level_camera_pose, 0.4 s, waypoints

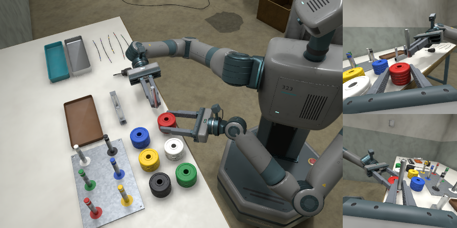R -130 793 735, 32 26 -91, -94 0 -33, 15. L -88 838 676, -95 12 28, 29 0 96, 69. Camera 875, -7 76 65, 100 9 0
R467698434532526409406500467015 L478710419405512528529500596069

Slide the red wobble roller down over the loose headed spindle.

R467698434532526409406500467000 L479705418405512529529500596059
